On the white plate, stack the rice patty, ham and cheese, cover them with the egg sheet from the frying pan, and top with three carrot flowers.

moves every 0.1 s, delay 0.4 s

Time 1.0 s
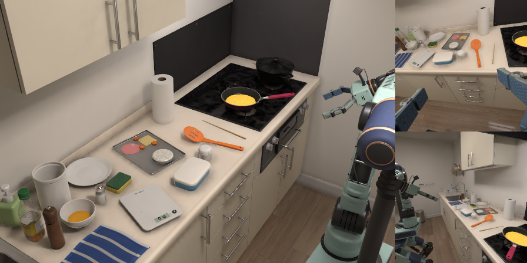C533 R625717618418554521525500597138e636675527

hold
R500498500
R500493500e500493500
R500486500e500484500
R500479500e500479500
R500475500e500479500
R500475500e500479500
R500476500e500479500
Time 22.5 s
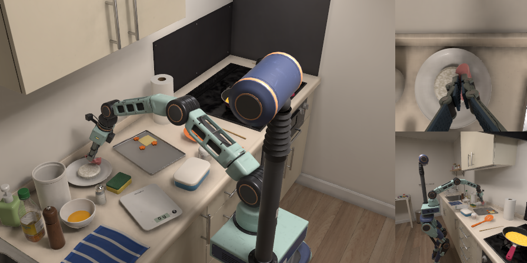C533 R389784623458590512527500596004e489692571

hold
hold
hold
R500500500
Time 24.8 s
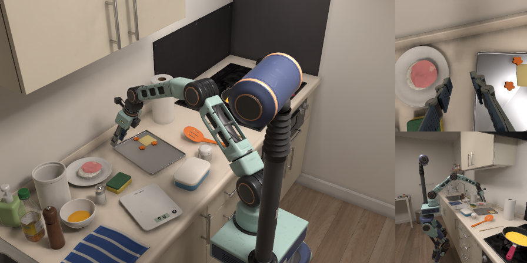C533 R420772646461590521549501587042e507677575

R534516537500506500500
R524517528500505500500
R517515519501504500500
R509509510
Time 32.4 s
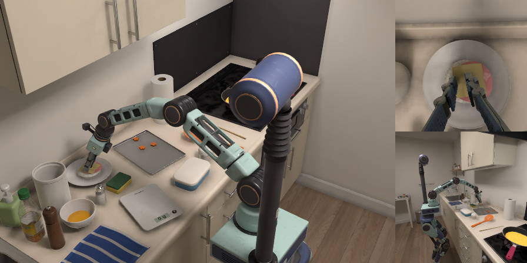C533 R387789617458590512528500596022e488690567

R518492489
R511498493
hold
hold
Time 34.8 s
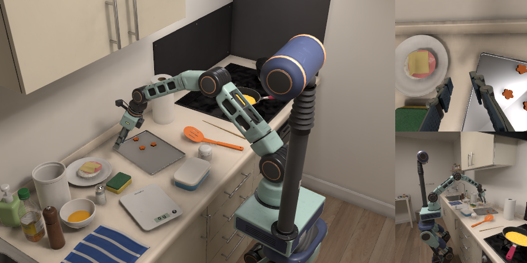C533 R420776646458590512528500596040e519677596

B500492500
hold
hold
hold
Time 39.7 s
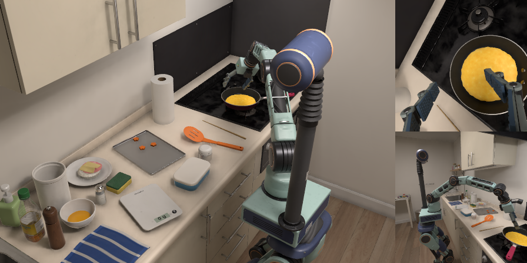C533 R549767752466586538594528522096e577693640

R501515500
R500507500
R500503499
hold
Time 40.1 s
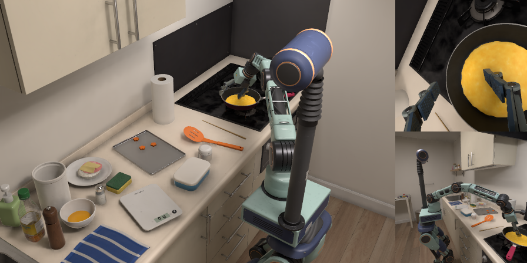C533 R546780755460584536591534522096e579701643

hold
R498501499500500500494
R497501499500500500483
R495501498
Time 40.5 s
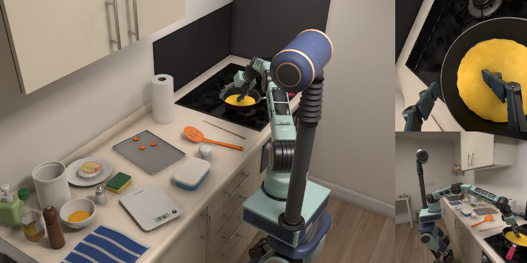C533 R546783755460584537591534522095e579702644

R494501497500500500482
R493502497
R492502497499500501481
R493503498
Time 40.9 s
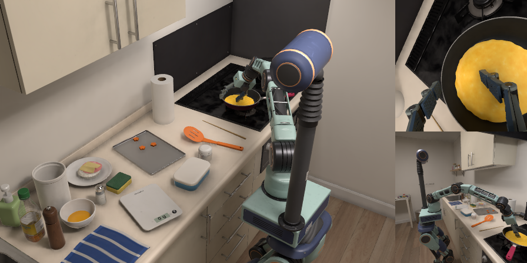C533 R545783754460584537591534522079e578701643

R493503498500500500485
R493504497
R493503498500500500488
R494502498
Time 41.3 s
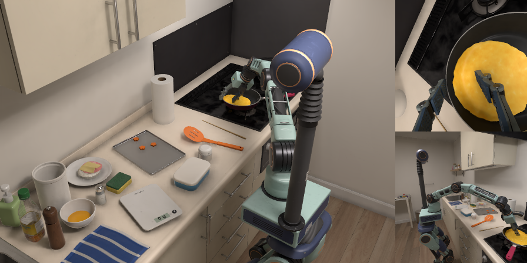C533 R542783753459584537591535522056e577700643

R495501499499500500490
R495500499
R496499500500500500490
R496497499
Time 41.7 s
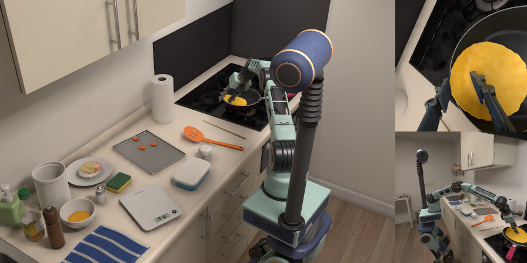C533 R539784752460584537591534522038e576698642

R496496499500499500490
R497495500
R498495500500500501490
R499496500
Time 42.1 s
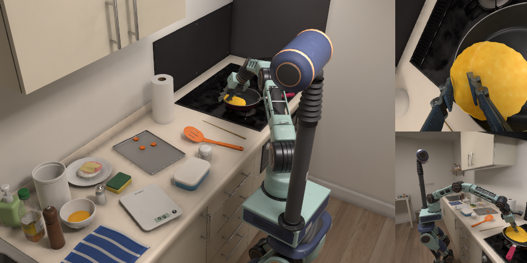C533 R538783752460584537591534522024e575698642

R499496500500500501492
R500495500
R501495501499500500494
R503496501
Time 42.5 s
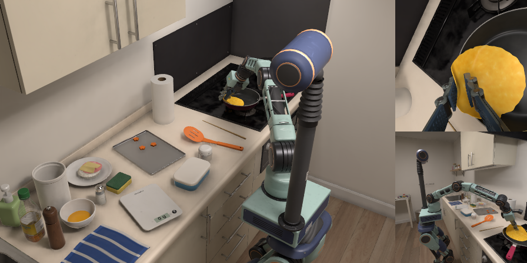C533 R537781752460584537591534522015e574697642

R503496501
R502494501
R501492501
R501491501
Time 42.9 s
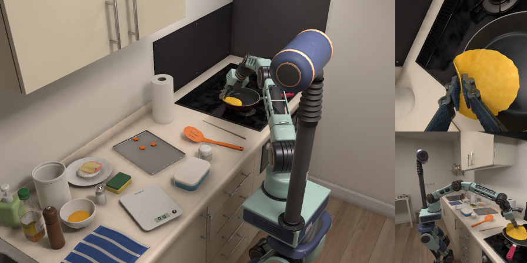C533 R537778752460584537591534522003e574697641

R502490501
R503488500
R504488500
R503492501
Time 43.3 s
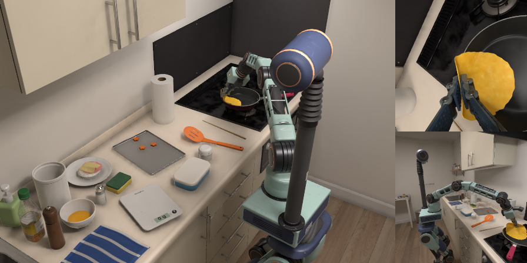C533 R537776752460584536591534522003e574696641

hold
hold
hold
hold
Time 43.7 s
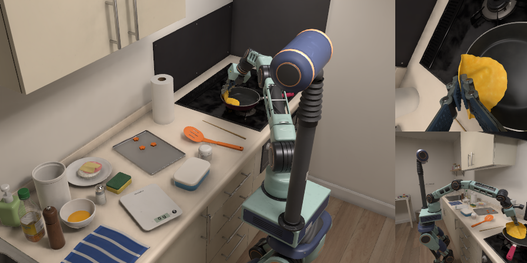C533 R539771752460584537591534522003e575695641

R502488500
R505475501
R507466501502500497500
R505463501503500493500
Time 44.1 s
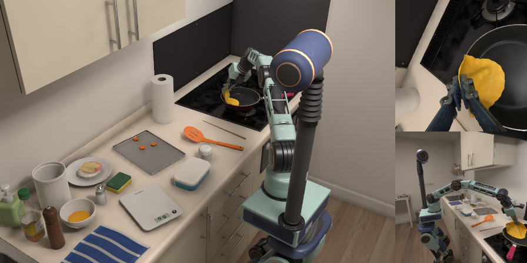C533 R539771753460584536591534522003e575695641

R501460499503500488500
R498458496504500485500
R488465486504497488500
R478473475504493492500
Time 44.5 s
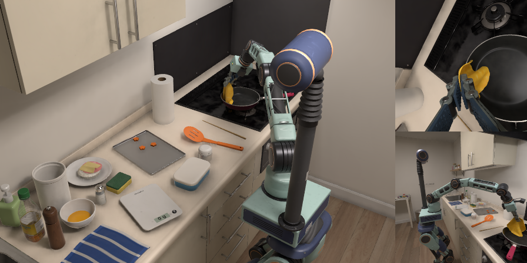C533 R541758753464585538593529523003e574691638

R470484466503490496500
R464492461503489499500
R461497459502489500500
R460498459502489500500
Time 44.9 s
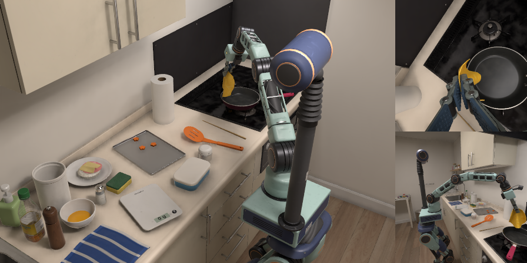C533 R536742748477588542595511529003e565680631

R461498460502489500500e498479476
R460498460501489500500e499482478
R459497462501490500500
R459498463501490500500
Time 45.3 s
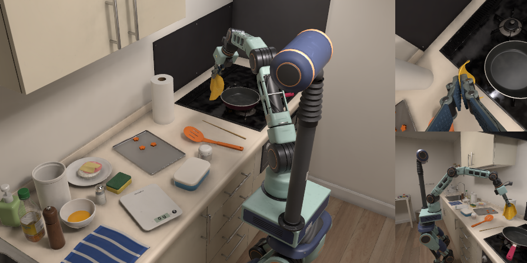C533 R520740731471586542589509544003e562666617

R457499463502489500500
R458499465502488500500
R457499465502488500500
R456499465502488500500
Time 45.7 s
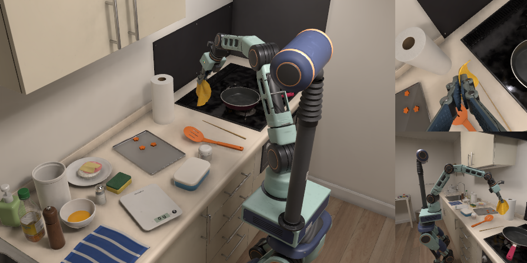C533 R502739714465585539581507558003e560659607

R456500465502488500500
R456500467502488500500
R456499468502489501500e492501497
R455499467502489501500e491502498
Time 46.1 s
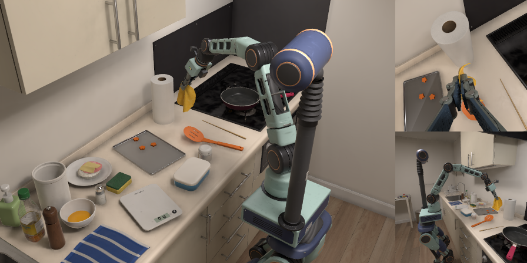C533 R483739699458584535570505571003e557656601

R455501467502488500500e488504498
R454502468502488500500e485505499
R455503469502488500500e484507500
R454503469502488501500e482509501
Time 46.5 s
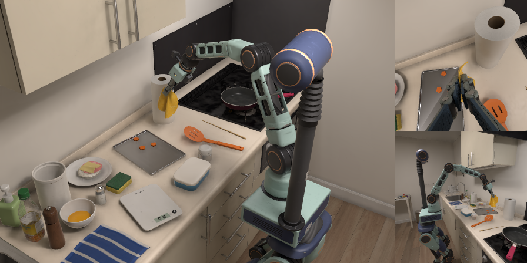C533 R463739685452583530557502582003e553656599

R453506469502488501500e480511502
R454507472502489501500e478513503
R453508472502489501500e476516503
R452509472502489500500e474519503
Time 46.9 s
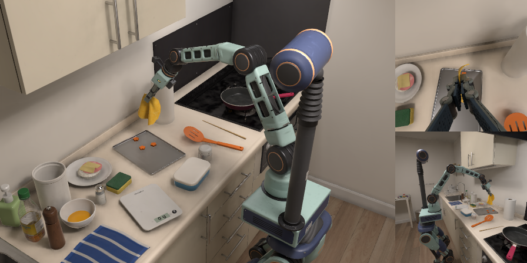C533 R443740671448582524541500591003e545660599

R453512474502490500500e473522503
R453513476502490501500e471525503
R453515477502489501500e470530503
R452515476503489501500e468535503
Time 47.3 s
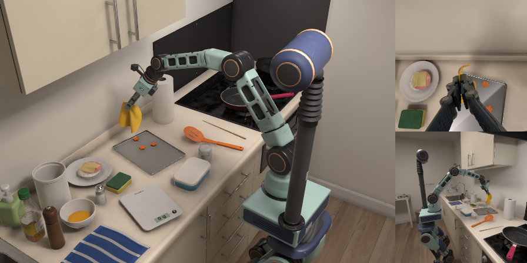C533 R423743659444581517525497597003e534667601

R453516477503489501500e468539501
R456514479502490501500
R466511484501492501500
R477507490501495501500
